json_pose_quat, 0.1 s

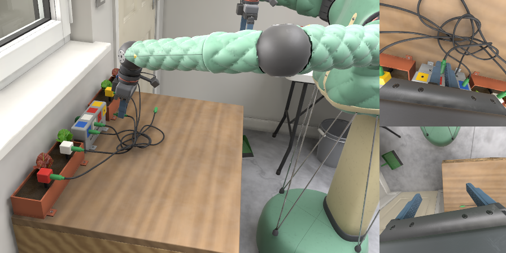R 482 -80 302, 0 0 -100, 0 100 0, 110. L 916 218 100, 17 -2 -98, 14 99 0, 11. Camera 778 1307 710, -7 -86 -51, -100 4 8
{"right": {"position": [0.482, -0.080, 0.302], "rotation": [0.001, 0.000, -1.000, 0.001], "gripper": 0.110}, "left": {"position": [0.916, 0.218, 0.100], "rotation": [0.087, 0.069, 0.994, -0.006], "gripper": 0.011}}

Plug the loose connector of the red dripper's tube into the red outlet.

{"right": {"position": [0.483, -0.080, 0.302]}, "left": {"position": [0.937, 0.208, 0.083], "rotation": [0.086, 0.086, 0.993, -0.008], "gripper": 0.000}}
